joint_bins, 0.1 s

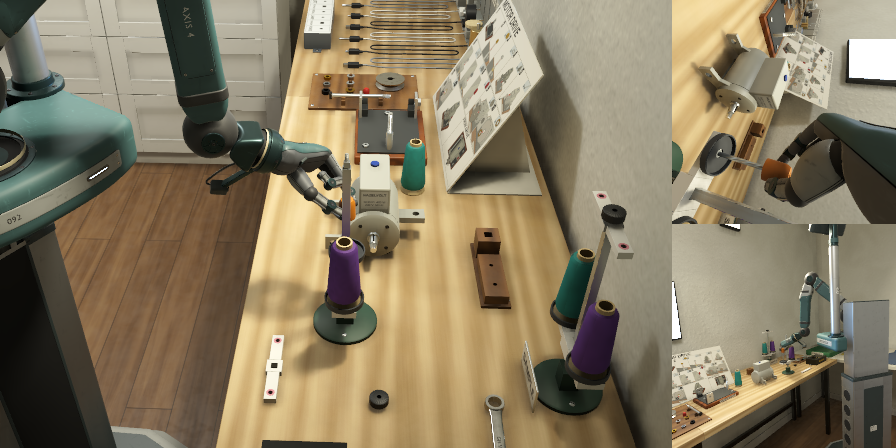R joints -49 37 138 -55 -61, 393 355 198, 75 7 -66, -6 100 3, 9, tips 15 31 124, 15 65 125, 6 45 62. Torso joints 762. Base. Camera 914 -401 848, -46 65 -60, 81 58 0

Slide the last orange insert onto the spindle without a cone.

128 140 123 121 128 0 128 128 128 128 128 128 128 128 128 128 128 128 128
